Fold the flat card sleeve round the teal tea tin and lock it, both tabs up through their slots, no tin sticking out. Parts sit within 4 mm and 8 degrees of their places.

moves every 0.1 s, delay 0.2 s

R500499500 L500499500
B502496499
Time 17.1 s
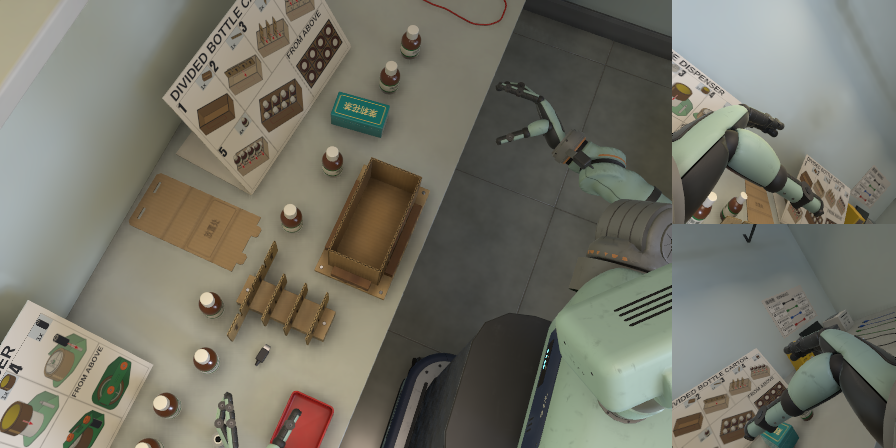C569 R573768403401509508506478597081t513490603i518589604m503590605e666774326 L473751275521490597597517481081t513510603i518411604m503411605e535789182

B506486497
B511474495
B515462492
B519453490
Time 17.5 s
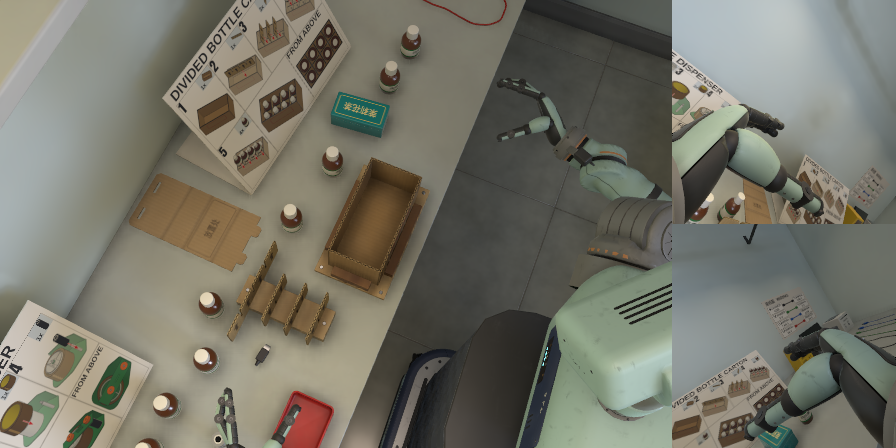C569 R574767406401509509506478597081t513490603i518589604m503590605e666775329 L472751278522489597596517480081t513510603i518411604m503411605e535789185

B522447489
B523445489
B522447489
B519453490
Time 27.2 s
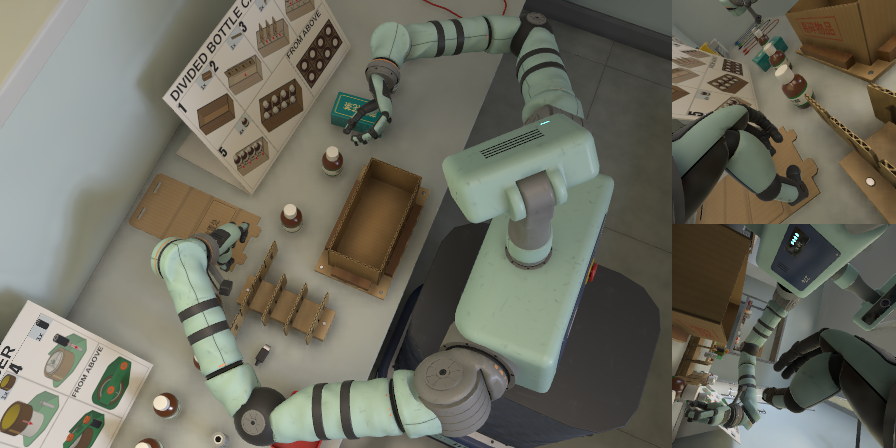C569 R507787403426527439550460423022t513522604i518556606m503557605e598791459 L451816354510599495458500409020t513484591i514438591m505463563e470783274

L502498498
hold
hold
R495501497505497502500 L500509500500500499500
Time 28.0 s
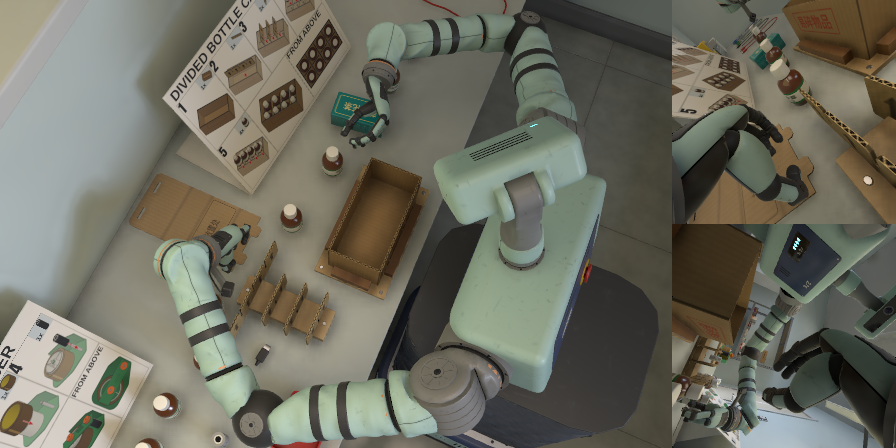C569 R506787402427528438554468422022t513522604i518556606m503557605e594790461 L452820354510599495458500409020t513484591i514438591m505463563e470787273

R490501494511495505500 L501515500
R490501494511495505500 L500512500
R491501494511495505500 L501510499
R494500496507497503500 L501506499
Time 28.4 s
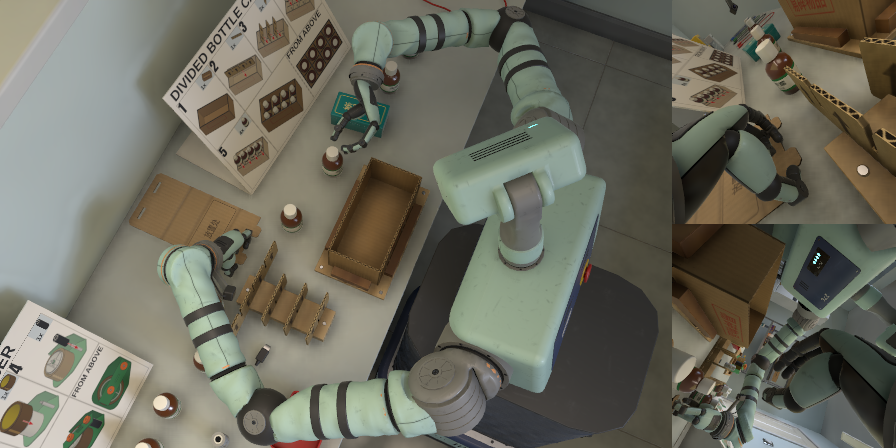C569 R501788399430533437562486423022t513522604i518556606m503557605e585787461 L452828355511599495458500409020t513484591i514438591m505463563e471791275

L501503499
Li500500501
hold
hold
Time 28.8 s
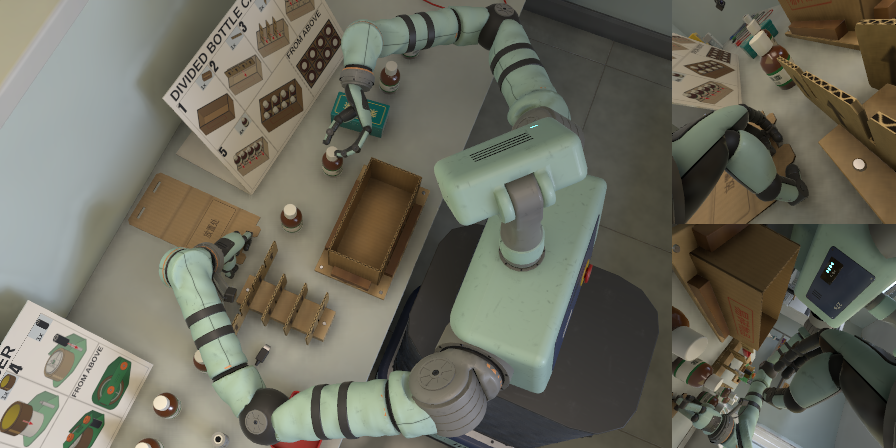C569 R498789398431537437566497425022t513522604i518556606m503557605e580785461 L451830355511599495458500409020t513483590i514438591m505463563e471792275

hold
Lt500501501
R501498499 Li499499501
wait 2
Lt500501502
Li499499502
R496500498504498501500 Lt501496501i501504501
R489501494510496504500
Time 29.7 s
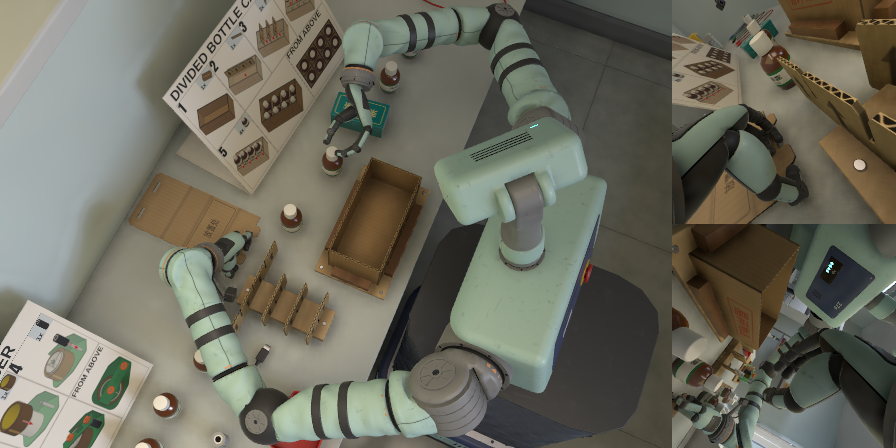C569 R499789398431537437566497425022t513522604i518556606m503557605e580785461 L451830355511599495458500409020t513483590i514438591m505463563e471792275

R484502491514494506500 Lt501495500i501505500
R483502491515493507500 Li500505500
R483502490516493507500 Li500505500
R482502490516494507500 Li500504501
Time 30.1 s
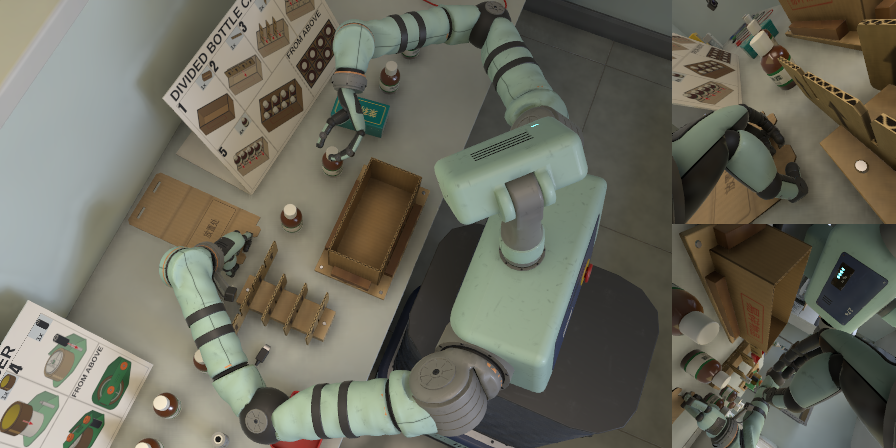C569 R494790396433541438570510430022t513522604i518556606m503557605e573782461 L451830355511599495458500409016t514481590i515442591m505463563e471792275

R481502490516494507500 Lt500497501i500504501
R481502490516494507500 Lt500500501i500500501
R481502488515494507500 L501500499t500499500i500501499m500500499
R481503488515495506500 L501497499t500497499i501503498m500500497
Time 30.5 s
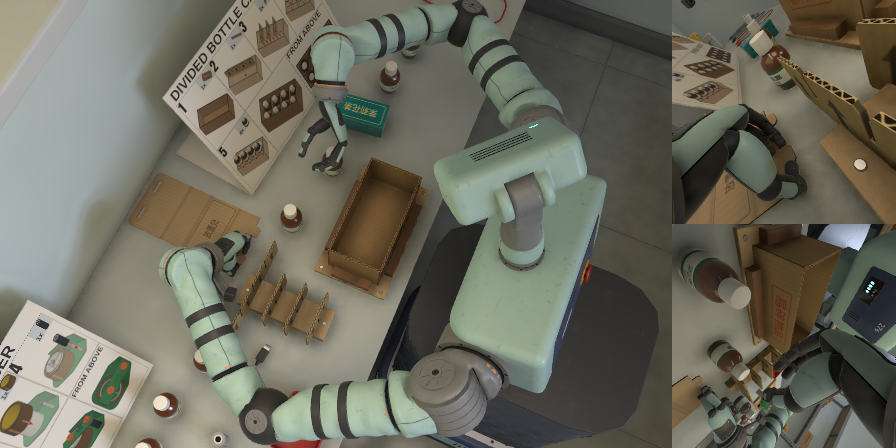C569 R486792392434548442575533443022t513522604i518556606m503557605e561776458 L451830355511599495458500409012t514479590i515446591m505464562e471792275

R480503488516495506500 L502493499501498500500
R481502487516494507500 L504490499501496500500t500497499i501504499m500500497
R481502487516494507500 L505490498500494500500t500496498i501506498m500500497
R481502487516495507500 L506492498500491500500t500497499
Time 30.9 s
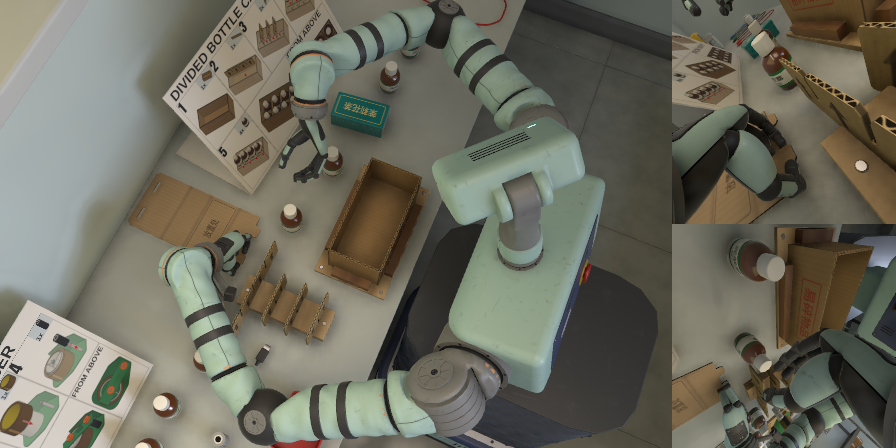C569 R477794387435555448576551460022t513522604i518556606m503557605e549770452 L451829355511599496459501409011t514478590i515446591m505463560e471792274

R481503487516495507500 L506494499500489500500m500500497
R481504487516495507500 L506496499500488500500
R481504487516495507500 L506497498500487500500
R481504487516495508500 L504497498501486500500m500500498
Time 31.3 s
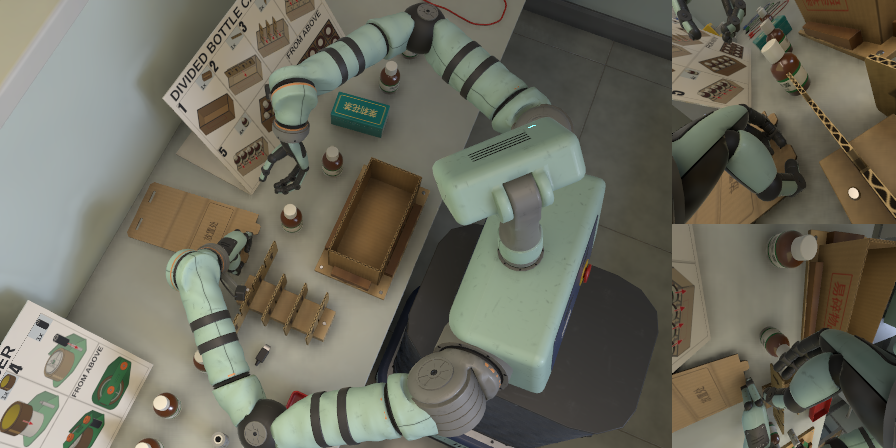C569 R468796382433560455572567481022t513522604i518556606m503557605e539763444 L453826355512599497471500404010t515478591i515446592m505463557e471791270

R482505487516495508500 L502497499501486500500
R481506487515495507500 L500497498500487500500
R481513488514495506500 L499497498500487500500i500505498m500499498
R482523489511496505500 L497497498500486500500t500498498i500504498m500499499
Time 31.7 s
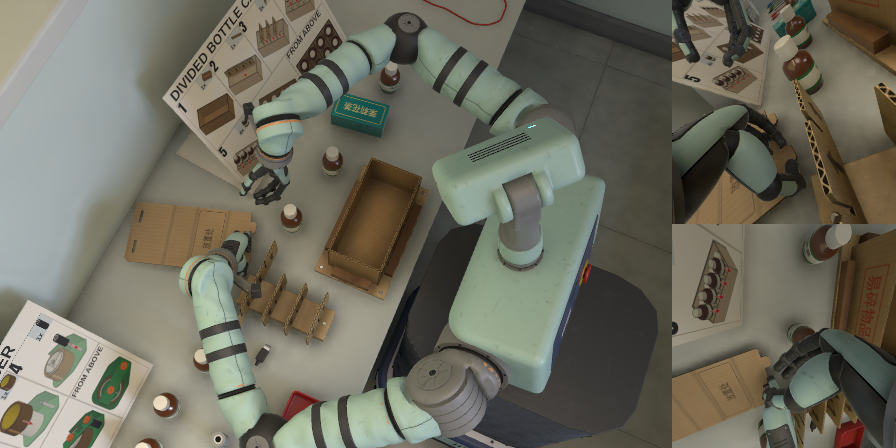C569 R458799377430562465565576504022t513522604i518556606m503557605e530757435 L455825354512599500491501400010t515478591i515446592m505463555e472791264

R485529492507498504500 L495497499500486500500t500499499i500503499m500500501
R490532495 L494497499500487500500m500500502
R494531497 L493497498500487500500m500500503
R496527499 L492497498500486500500m500500502
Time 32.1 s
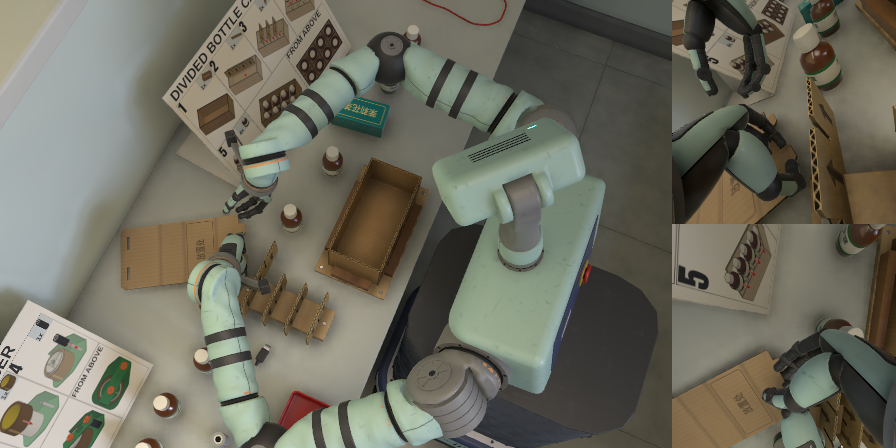C569 R450808372428562471559578522022t513522604i518556606m503557605e523758425 L453825353512599502513501401011t515478591i515446592m505463553e473789261

R494520498 L494497499500489500500
R490514496
R486507495
R483502494
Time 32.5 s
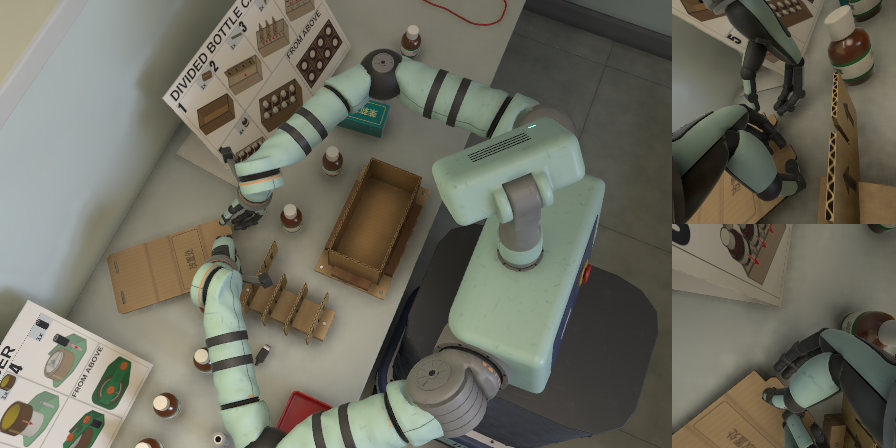C569 R446820371427562471558578522022t513522604i518556606m503557605e521766421 L449824353512599504531501405011t515478591i515446592m505463556e473788259

R487499495
R495498498
hold
hold
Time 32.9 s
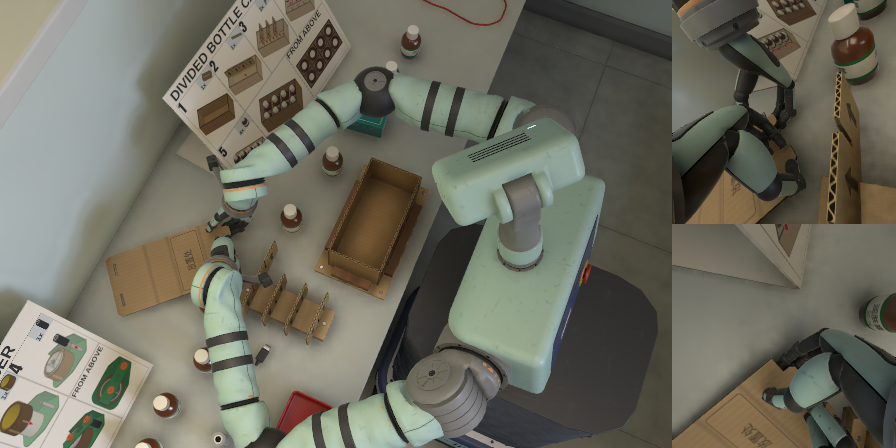C569 R439822369427562471559578521022t513522604i518556606m503556605e518768413 L449824352512599504532501405011t515478591i515446592m505463556e473788259

hold
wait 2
R502498501 L501498501
hold
hold
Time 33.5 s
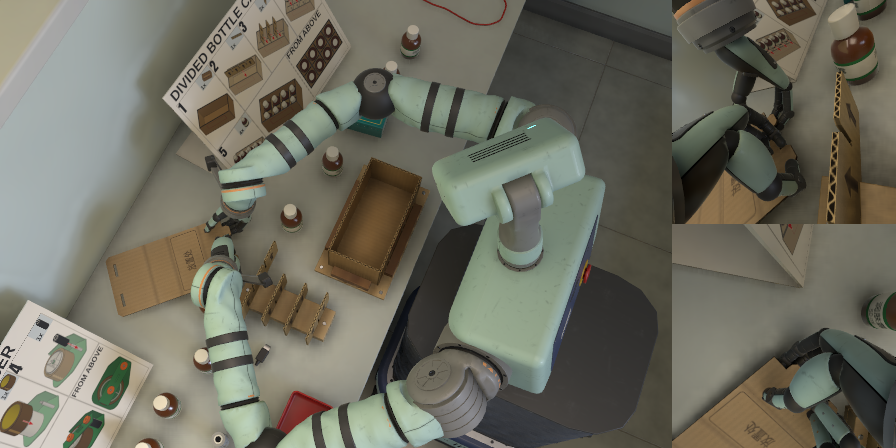C569 R439822368427562471558578521022t513522604i518556606m503556605e518768413 L449824352512599504532501405011t515478591i515446592m505463556e473788259

hold
Li500502499
Lt499500500i500501500
Lt500501500i500499500
Lt500502500i500498500
Lt500503500i500497500
Lt499506501i499492500m500500503
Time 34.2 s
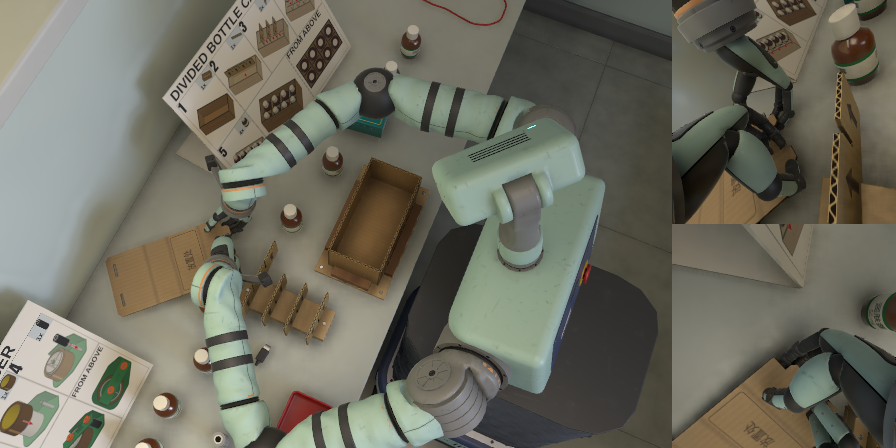C569 R439822369427562471558578521022t513522604i518556606m503556605e518768413 L449824353512599504532501405011t514478591i515446592m505463556e473788259

Lt499504500m500501504
Li499496499m500500504
Lm500500503
Lm500500502
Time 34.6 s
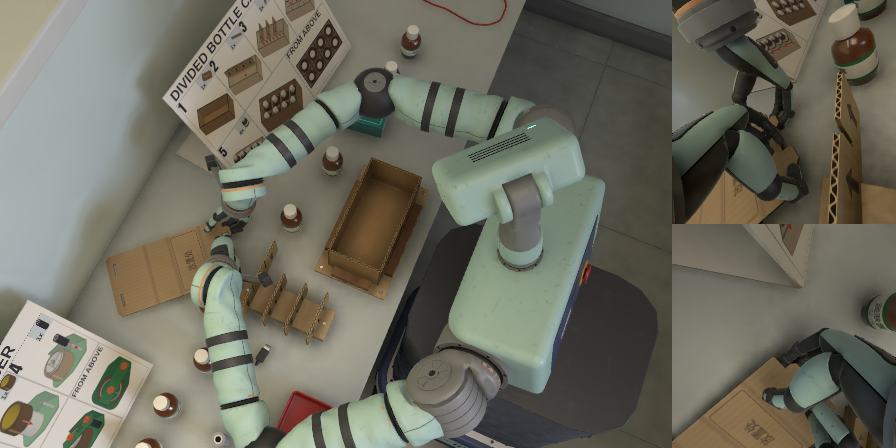C569 R439822369427562471558578521022t513522604i518556606m503557605e518768413 L449824353512599504532501405019t514483591i514439592m505463559e473788259

hold
Lm500500501
L498497497
L492493491500499501500
L482492492500498501500
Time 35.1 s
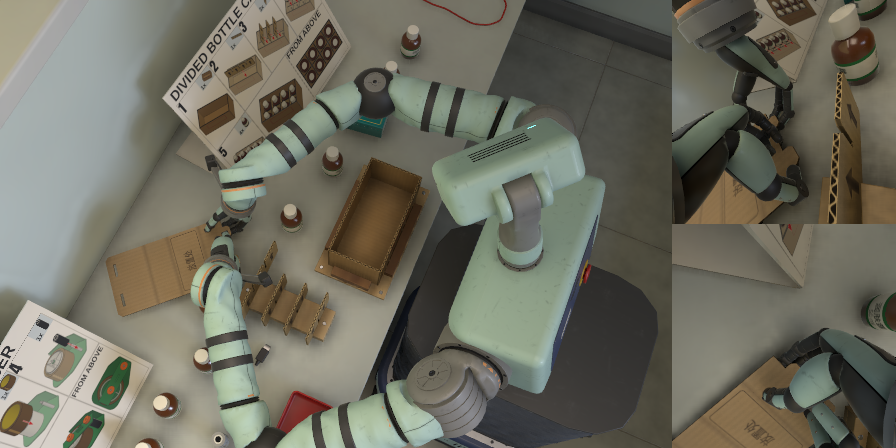C569 R439822369427562471558578521022t513522604i518556606m503557605e518768413 L449824353512599504532501405020t514484591i514438591m505463562e473788259

R502498500 L471494499499498502500
L463496506499498503500
L461497508499498503500
L460497508499499503500
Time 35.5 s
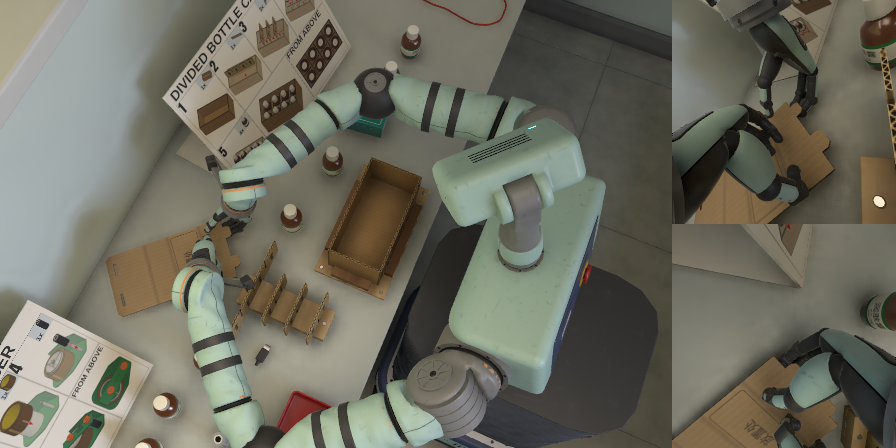C569 R439822368427562471558578521022t513522604i518556606m503557605e518768413 L438822351510599504534501406020t514484591i514438591m505463562e472786260

L460496508499499503500
L467499505499498503500
L480504501
L490509498
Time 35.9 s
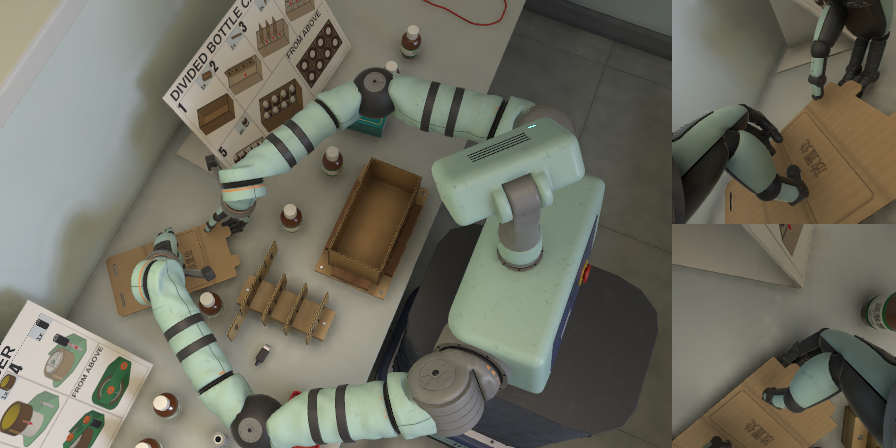C569 R439822369427562471558578521022t513522604i518556606m503557605e518768413 L420821354507600503536500407020t514484591i514438591m505463562e469785272

L497513499
L501515500
L502515500
R498493499 L501511500
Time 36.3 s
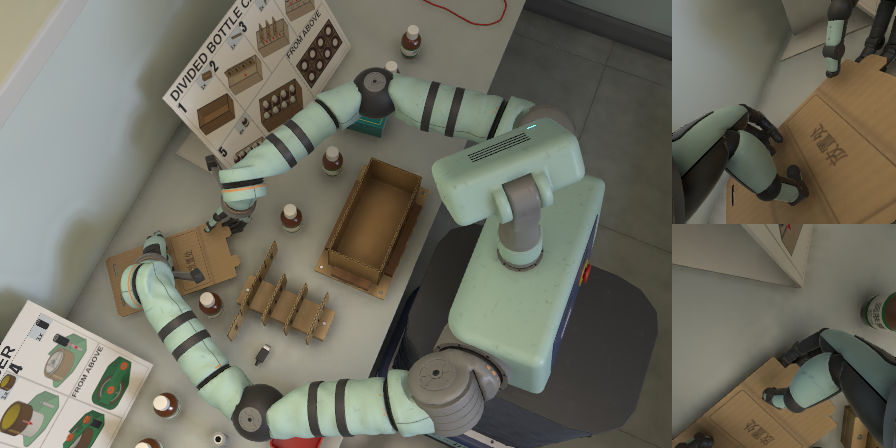C569 R439822369427562471558578521022t513522604i518556606m503557605e518768413 L416827353506600503536500407020t514484591i514438591m505463562e469787276

R493484497500499500500
R489479496 Li500500501
R487476496500499500500i500499499 Li500500501
R487476496
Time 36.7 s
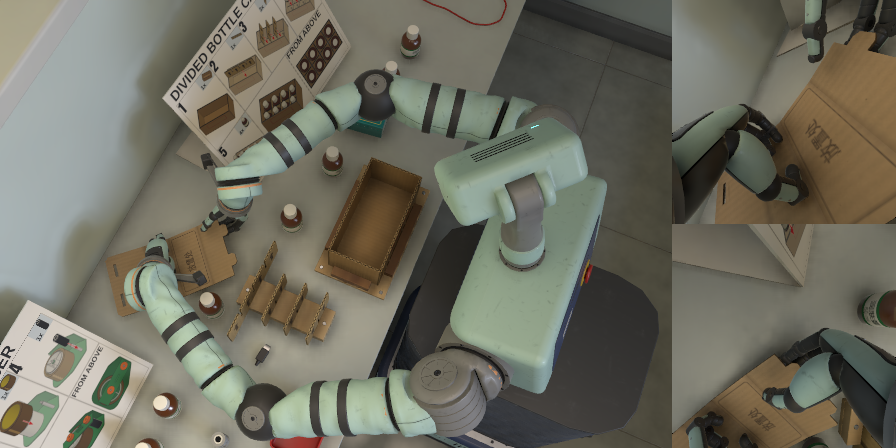C569 R437818368427562470558578522023t513522604i518558606m503558605e517766411 L416829353505600503537501407020t514483590i514438591m505463562e470789276

R486477495i500498499m500498500
R488482496 Lt500501501
R495491499 Li500499502
R503502502m500498499
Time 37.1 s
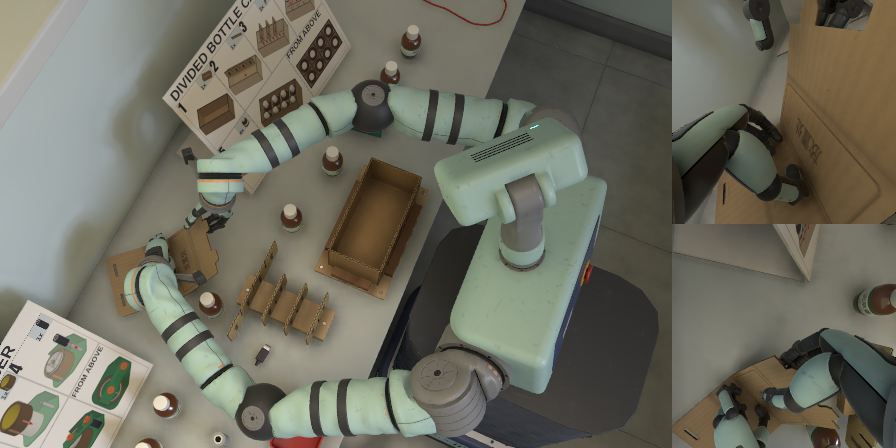C569 R431808365428562470558578522023t513522604i518558605m503557606e515761403 L416829353505600503537501407020t514483590i514438591m505463562e470789277

R511513504i500498500 Lt499501502
R515520506i500498500 Li499499502
R516523506
R513518505 L504499501
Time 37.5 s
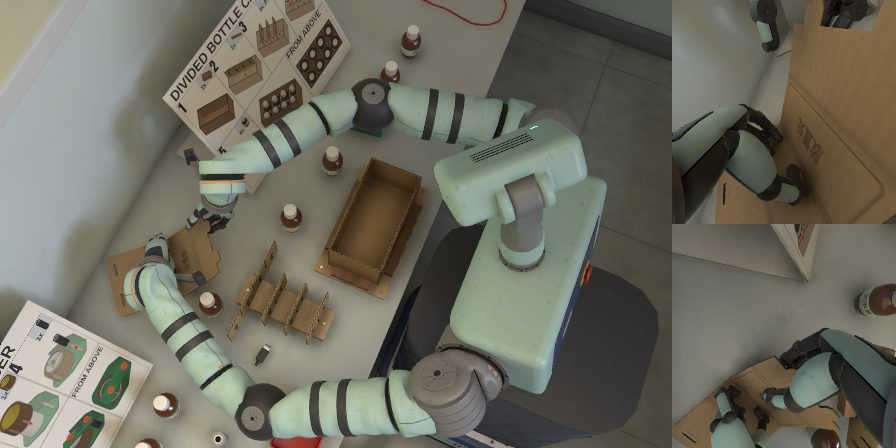C569 R433811366428562470558578522022t513522604i518556605m503556605e516761404 L416829353505600503537501407020t514483590i514438591m505463562e470789277

Ri500501500m500501500 L509490502
Ri500501500 L515485505
L522485507t501500500
L523493507t501499499i500500499
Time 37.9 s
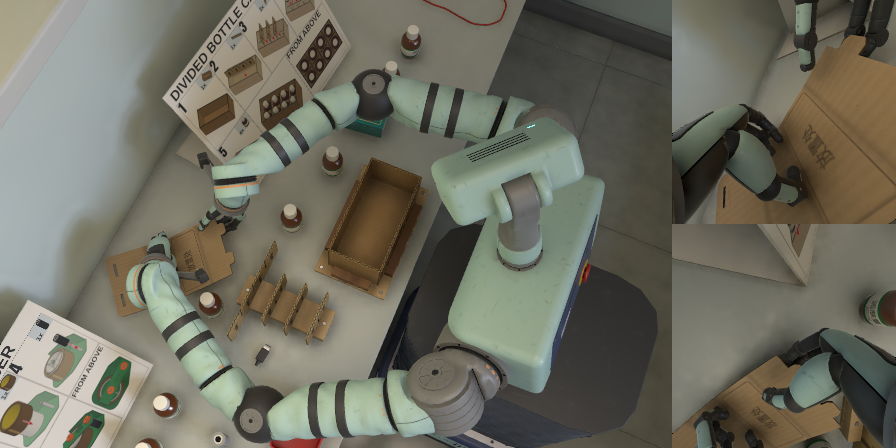C569 R436818368428562470558578522022t513522604i518556605m503556605e517765411 L418827354505600503537500407021t513484592i513437593m505463562e470788275

L516503505
L509512503
L506516502
R501498497m500498500 L504515501
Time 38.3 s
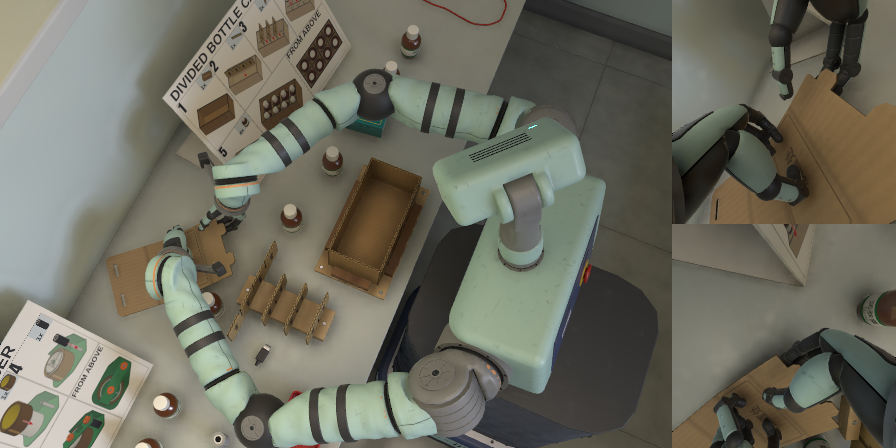C569 R437817368428562470558578522023t513522604i518557605m503557605e517765411 L425826357505600503537501407021t514483591i514437592m505463562e470788272

R499497493i500496499 L503512501i500501501
R498495489i499494499m500495499 Lt500499501
R498495487m500494499 L502506500t500496500i500503500m500500498
R498495487i499494499 Lt501495500i501504500m500500497
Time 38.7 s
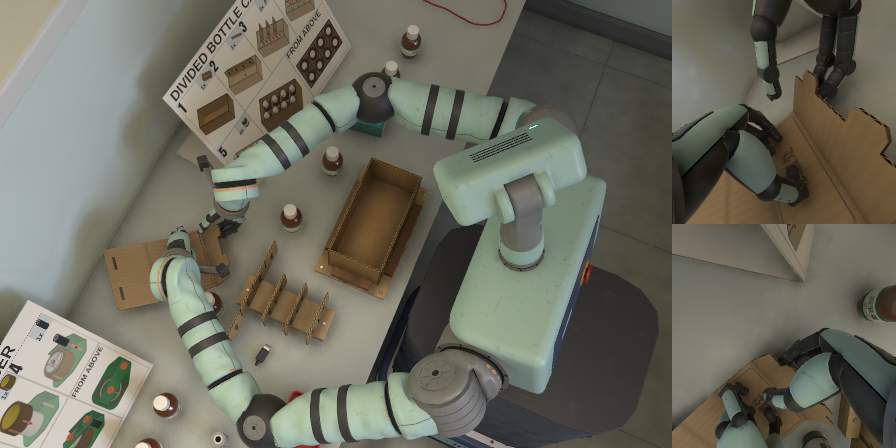C569 R436818366428562470558578522026t513522604i518560606m503560606e517765409 L426829357505600503537501407021t513484590i514438590m505463562e471790272

R498495487i500494499m500495498
R499496489 Lt501497501m500500497
Ri500495499 Lt501499501i500500501
R507502501m500497499 Li499499501m500500497
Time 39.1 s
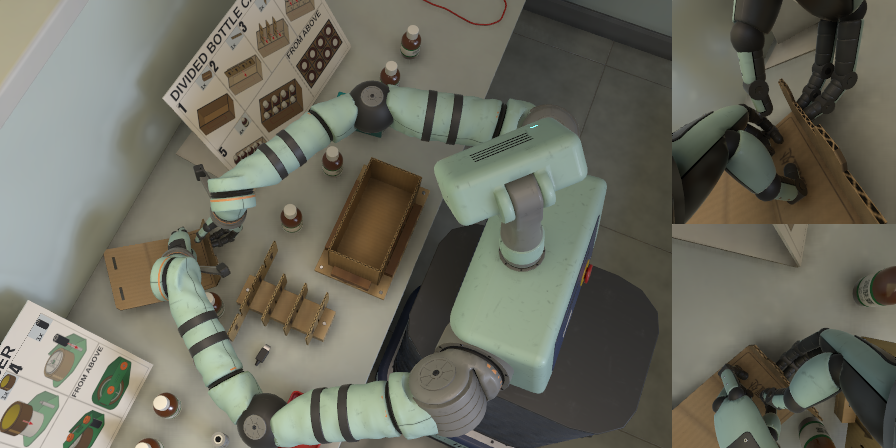C569 R436816360428562470558578523022t513522604i518557605m503557605e516764404 L426830357505600503537501407017t513481589i515441590m505463559e471790273

R520508506 Lt500501501i499498501m500500499
R530507511
R534500513i500499500m500501501e512502536 Lt500502502m500500502
R529492520499499499500i500501501m500502501e514498534 L501503500i499498502
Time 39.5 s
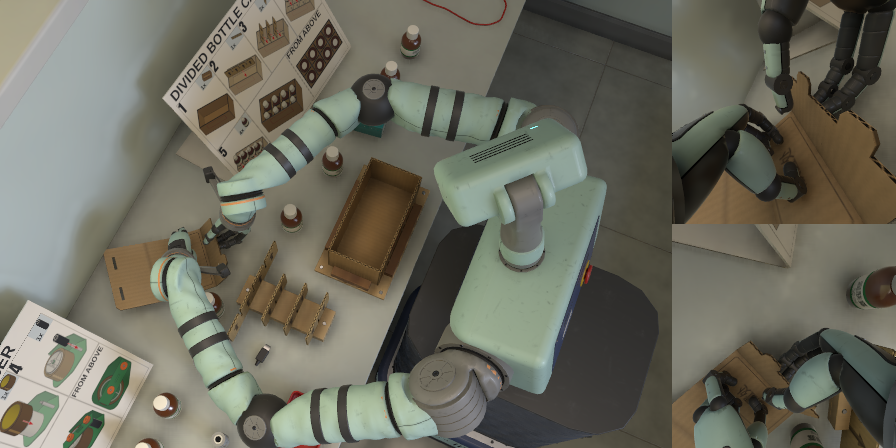C569 R441818361427562470558579523019t513522604i518554605m503554604e517765408 L426830357505600503537501407016t513480588i514441590m505463557e471790273

R519485532499498497500i500503501m500503501e515493532 L500499499m500500502
R513481541499497495500i500503500 L500494499i499497502m500500502
R511481543498496495500i500502500 L501489500t500502501
R511479543498496496500 L501482500m500500503
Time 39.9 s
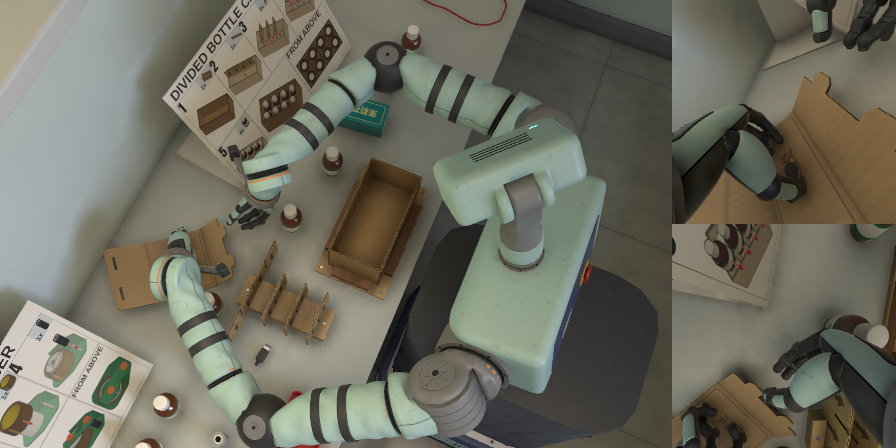C569 R452814372429563468559578523021t513522604i518555605m503556605e523763424 L426829357505600502537500407017t513481590i514440591m505463559e471790273

R512479543498497496500 L501477499t500501500i500499500
R511480542498497496500 L500474499
R510481542498496496500 L500473500
R510481542499496496500 L499472499
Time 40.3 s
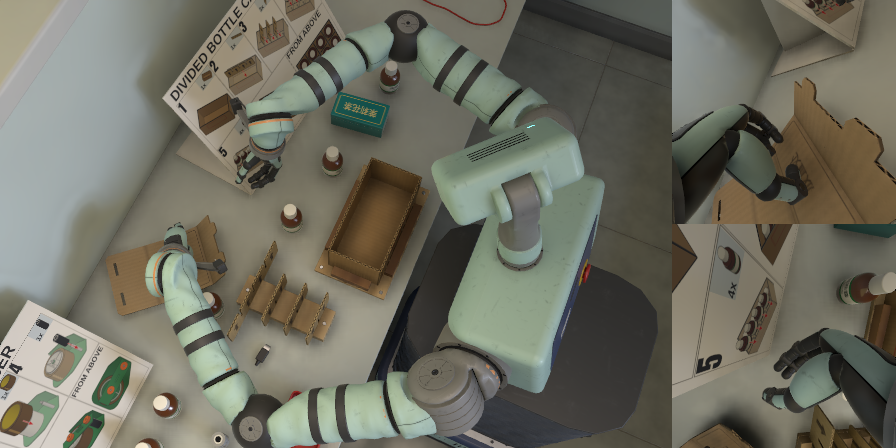C569 R456806391435566462562575524022t513522604i518556605m503557605e531758436 L426822357505600503536500407019t513483590i514438592m505463562e470787272

R510481542499497496500 L499471499
R508485532499498497500 L500477499
R505492515 L501488500
R502497503500500499500
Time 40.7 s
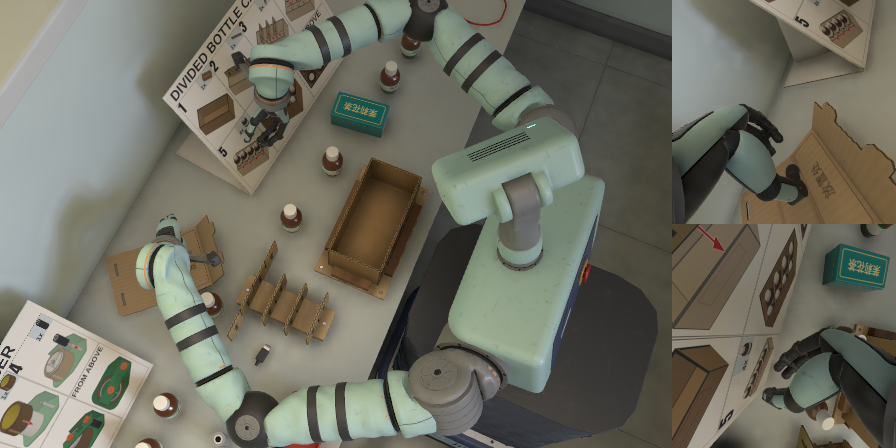C569 R460798409441568457565572525022t513522604i518556605m503557605e539752444 L425810357505600503537501407020t513483590i514438592m505463562e468781272

hold
hold
hold
hold
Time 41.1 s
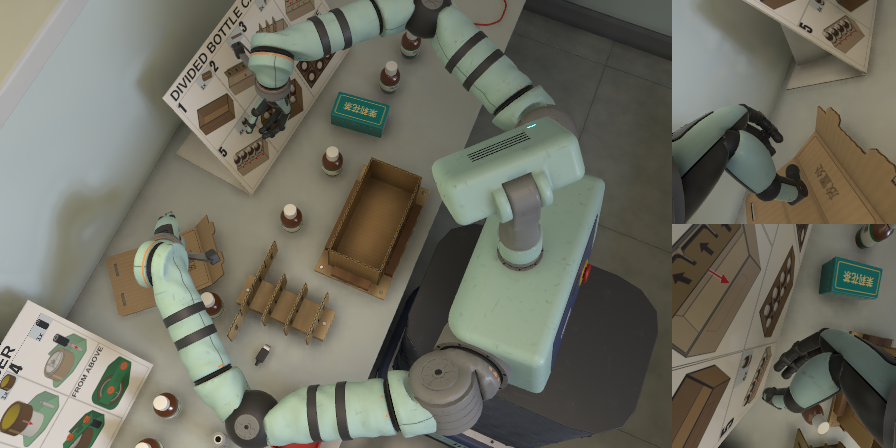C569 R461797411442569457566571525022t513522604i518556605m503557605e541751445 L425809357505600502537500407020t513483590i514438592m505463562e468779272

Lt501502503i500497504m500500503
Lt501509510i500489511m499496519
Lt501519513i501479512m498476537
Lt499524509i503478507m498456537
Lt500518504i504486502m499456523
Lt499509500m500471508
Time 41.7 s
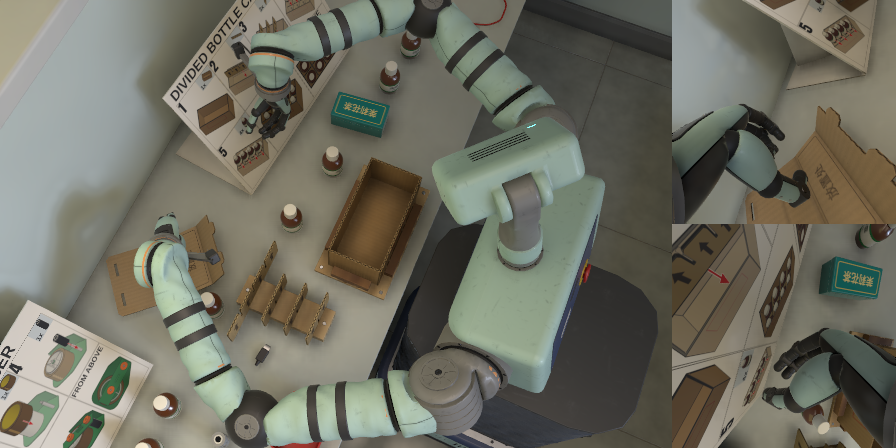C569 R461797411442569457566571525022t513522604i518556605m503557605e541751445 L425809357505600502537500407036t514492600i513425602m504460582e468779272

Lt499504499i502499500m500484500
hold
hold
R501494502 L514494508501504500500m500498500
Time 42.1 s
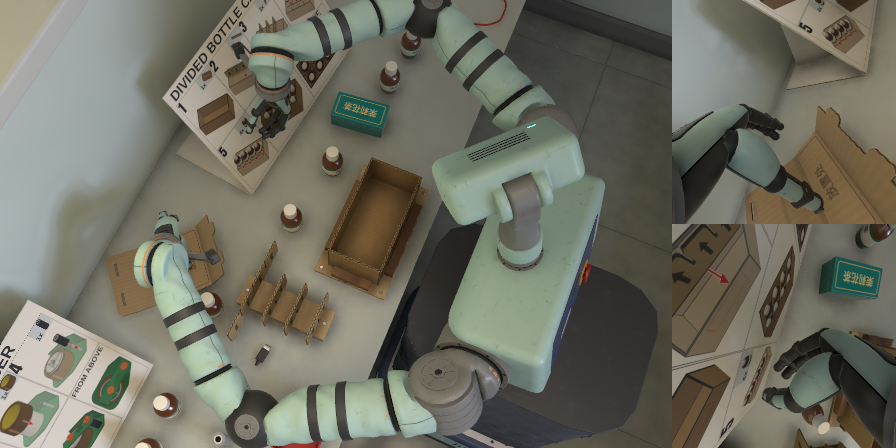C569 R461798411442569457566571525022t513522604i518556605m503557605e541751445 L425809357505600502537500407081t513509604i517411604m503415606e468779272

R500489505 L531489520501509500500
R500486507 L541486527501512499500
R500485507 L543485529502513499500
R499485507 L542486529501512500500
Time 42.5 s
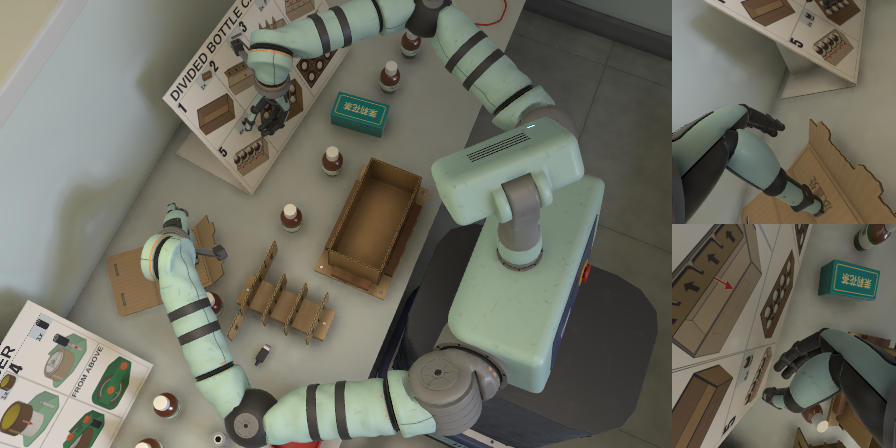C569 R460795412442569457566571525022t513522604i518556605m503557605e541750445 L431807361505600503530501405081t513511603i518413605m503410605e468779274

R499486506 L542488529500512500500
R499486506 L543489530499512501500
R500486507 L543490531498511503500
R500486507 L542492532497510504500
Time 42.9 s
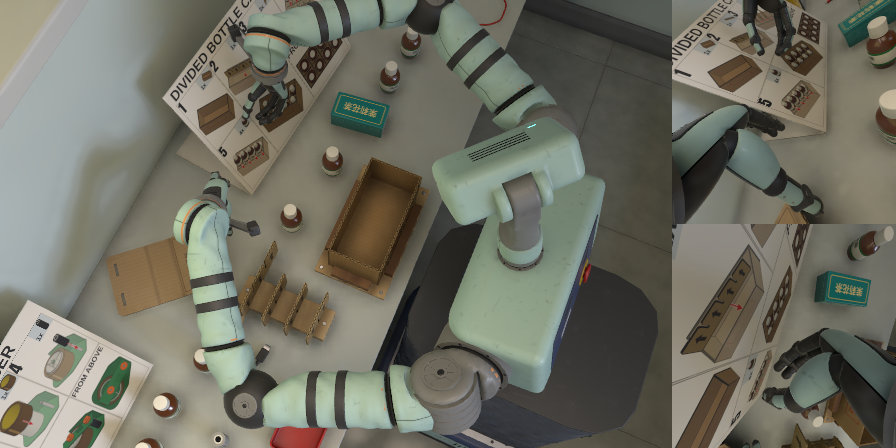C569 R460790415442569457566571525022t513522604i518556605m503557605e541747444 L450802374506600503512502401081t512511603i518413605m503410605e467777281

R500485506 L541494533496509506500
R500486505 L540495535496508508500
R500488505 L539496537497507510500
R500490503 L538498537498506512500
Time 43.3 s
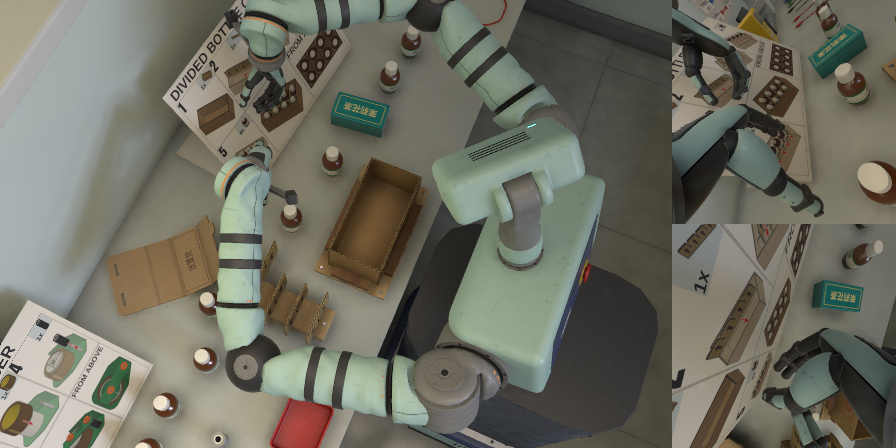C569 R459784418442569457566571525022t513522604i518556605m503557605e541744443 L467799388499600497496497400081t512511603i518413605m503410605e468773296

R500492502 L537499537498506513500
R500493502 L537500537500506514500
R500492502 L537501538502505515500
R500492502 L537501536505506515500
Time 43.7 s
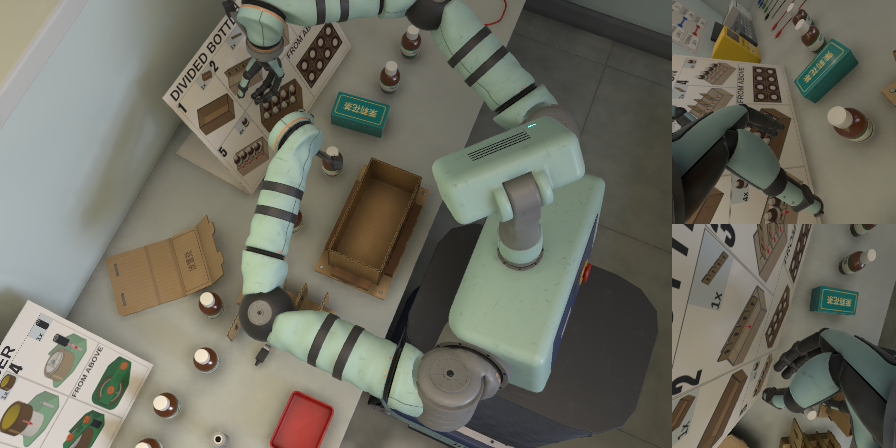C569 R459780421442569456566571525022t513522604i518556605m503557605e541742442 L483798405482598493487491401081t512511603i518413605m503410605e474768315

R500493501 L539500534508508514500
R500494501 L540500532510509513500
R501494501 L539501531510509512500
R501494501 L530514524508507509500
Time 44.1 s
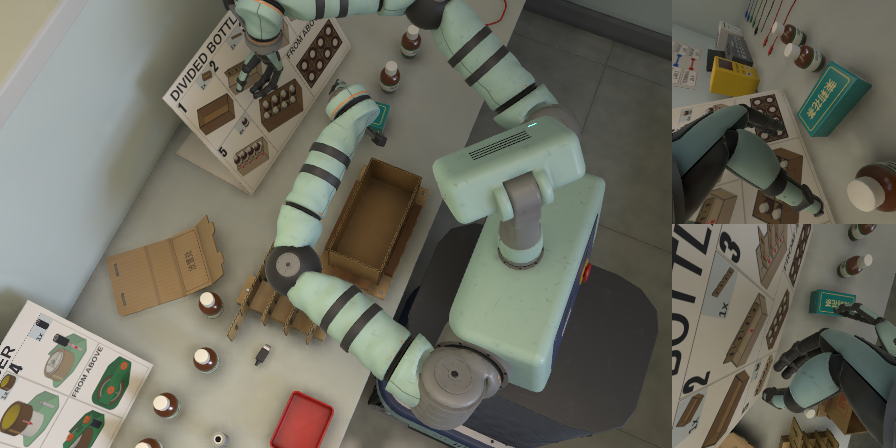C569 R458777422442569456566571525022t513522604i518556605m503557605e540740441 L499799422460592501480493402081t512511603i518413605m503410605e484766331

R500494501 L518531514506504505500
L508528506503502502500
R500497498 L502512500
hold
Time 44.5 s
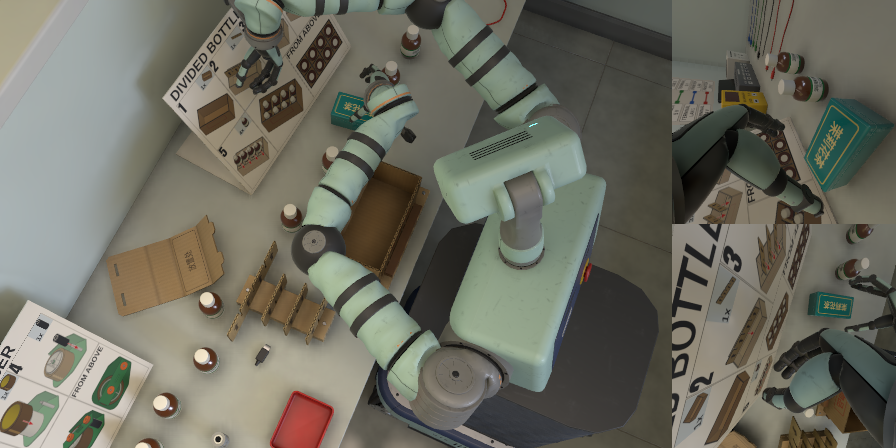C569 R458775423442569456566571525022t513522604i518556605m503557605e540739440 L512806433449585515471500404081t512511603i518413605m503410605e493771340

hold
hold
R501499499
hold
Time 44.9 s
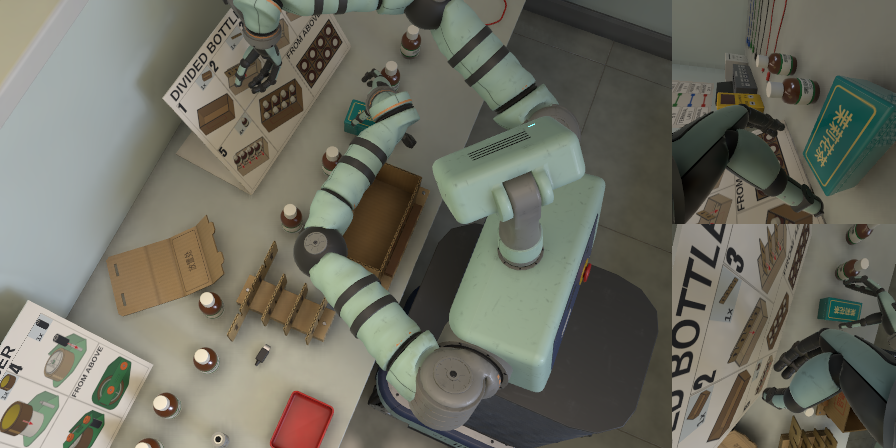C569 R458775423442569457566571525022t513522604i518556605m503557605e540739440 L513810434449584516470500405081t512511603i518413605m503410605e494773340

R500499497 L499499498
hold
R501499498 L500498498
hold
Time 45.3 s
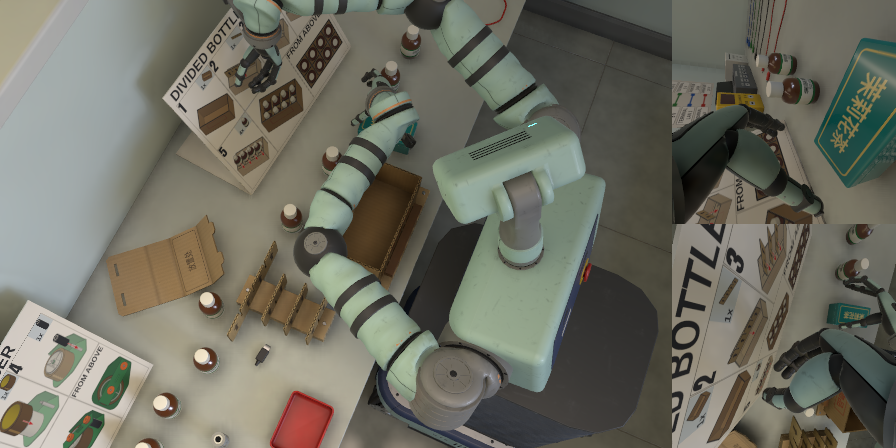C569 R458775423442569457566571525022t513522604i518556605m503557605e540739440 L512810434449584516470500405081t512511603i518413605m503410605e493773340

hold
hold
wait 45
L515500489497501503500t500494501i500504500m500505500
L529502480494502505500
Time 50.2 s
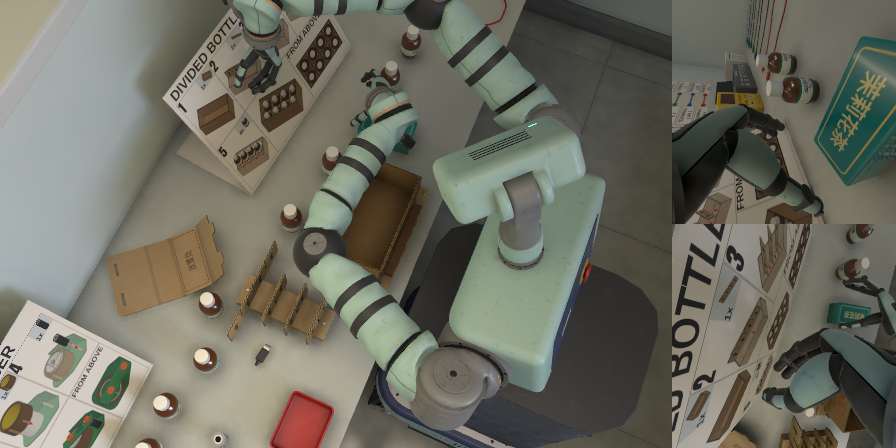C569 R458775423442569457566571525022t513522604i518556605m503557605e540739440 L512810434449584516470500405081t512511603i518413605m503410605e493773339

L533503478493502505500m500505500
L531505479493501504500t500494501m500501500e508488507
L519512486t500500501m500501500e505486506
L508518494498500501500e503492503
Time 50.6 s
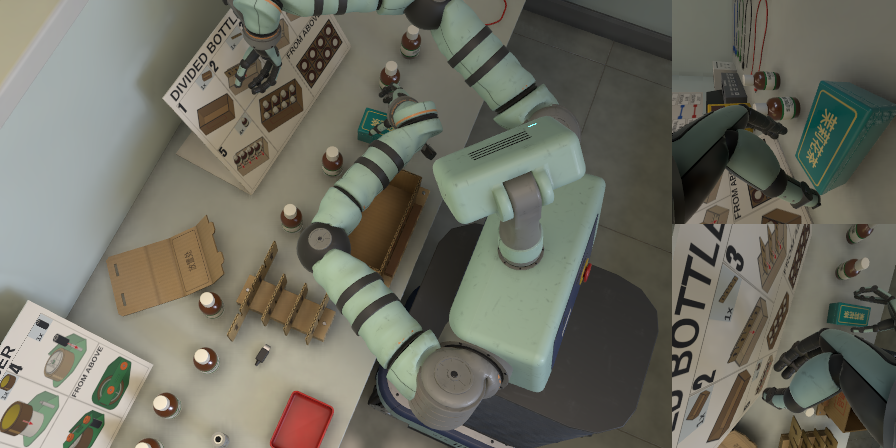C569 R458775423442569457566571525022t513522604i518556605m503557605e540739440 L523811426444582511468491406075t513505604i517420607m503415605e495772341

L502522498t500502500e503496502
L500519499e503496502
L500511498e501499501
Li500496498e499500500
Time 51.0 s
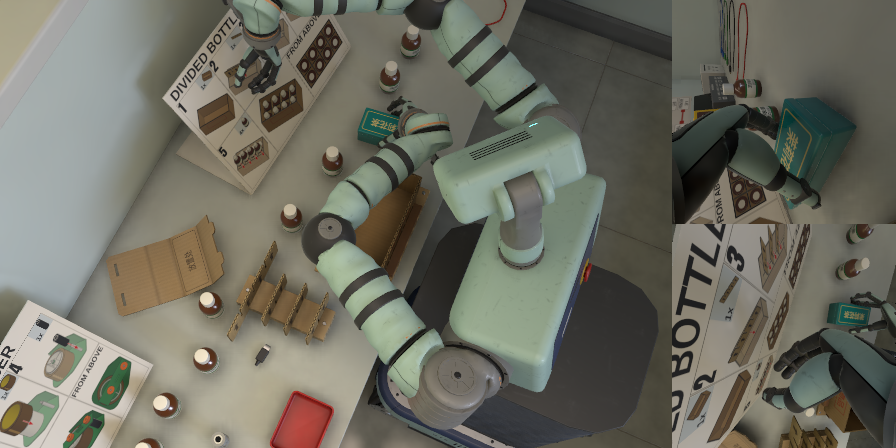C569 R458775423442569457566571525022t513522604i518556605m503557605e540739440 L526820424443581509468487406075t513505605i517420607m503416605e497768343

Lt500496501m500502500
Lt500490502i500499500m500504500
Lt500484502i500505501m500506500
L501499499t501476501i500513502m500508500
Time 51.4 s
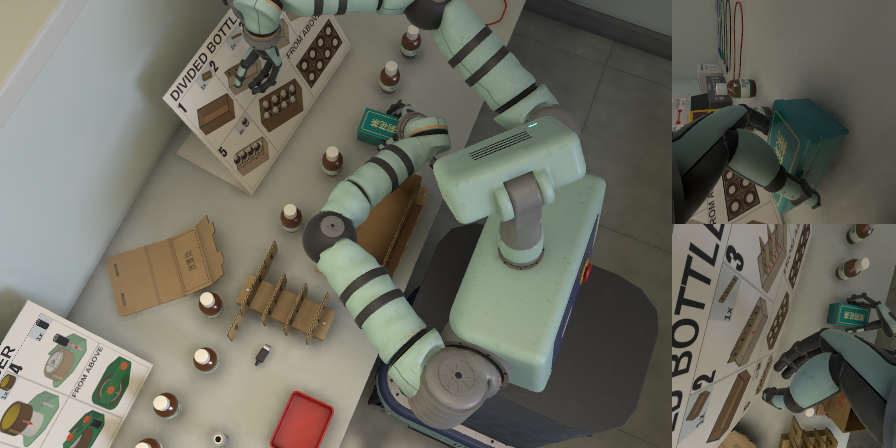C569 R458775423442569457566571525022t513522604i518556605m503557605e540739440 L526822424443581509468487406074t513504605i517419607m503417605e497767343

Lt501474500i500518502m500508500
Lt502476499i500517501m500508500
Lt503475497i500518500m500507500
hold
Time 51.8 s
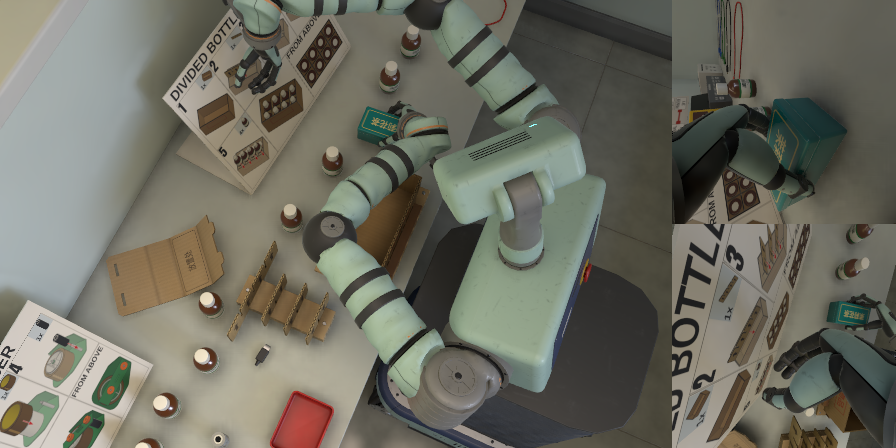C569 R458775423442569457566571525022t513522604i518556605m503557605e540739440 L526822424443582508468487406059t512495606i517423607m503424605e497767343

hold
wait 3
L501497499
L500485499
L498470500
